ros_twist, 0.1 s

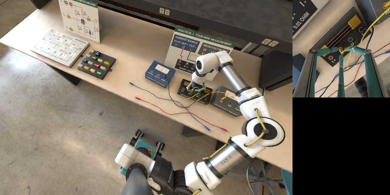R 641 -104 87, 5 -15 -99, -92 -40 1, 25, tips 0 -19 199, 16 10 199, -16 9 200. Base. Camera 161 22 849, 31 18 -93, 48 -88 0

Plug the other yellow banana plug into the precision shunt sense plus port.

twist: {linear: {x: -0.003, y: -0.010, z: 0.002}, angular: {x: 0.21, y: -0.02, z: -0.24}}
gripper: {position: 0.020}
thumb: {thumb_x: 0.000, thumb_y: -0.031, thumb_z: 0.010}
index: {index_x: 0.030, index_y: 0.015, index_z: 0.014}
middle: {middle_x: -0.043, middle_y: 0.026, middle_z: 0.020}
cmd_vel: {linear: {x: 0.000, y: 0.000}, angular: {z: 0.00}}
